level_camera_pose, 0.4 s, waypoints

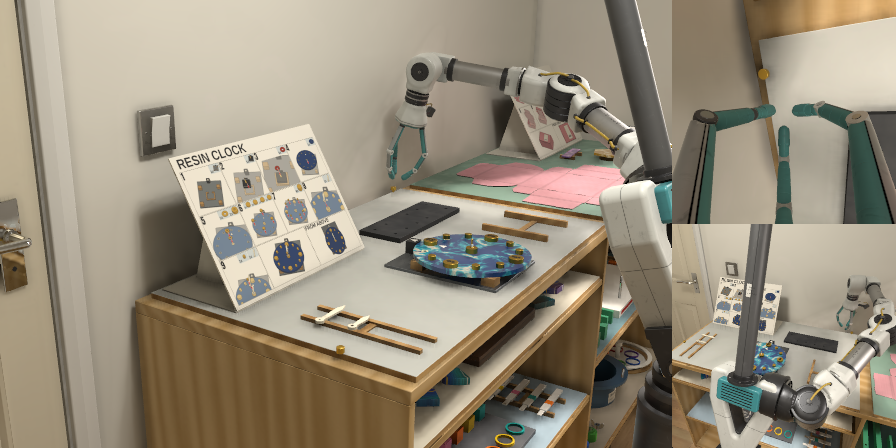R 164 508 2053, -20 97 13, 29 19 -94, 24, tips 0 -19 200, 16 9 199, -16 9 199. Base. Camera 1418, 0 30 95, 100 0 0
R541627763480597513529519406024t500500500i500500500m500500500 B500500500

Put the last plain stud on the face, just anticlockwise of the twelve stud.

R540631777478596516498516401025t500499501i499500500 B500501500
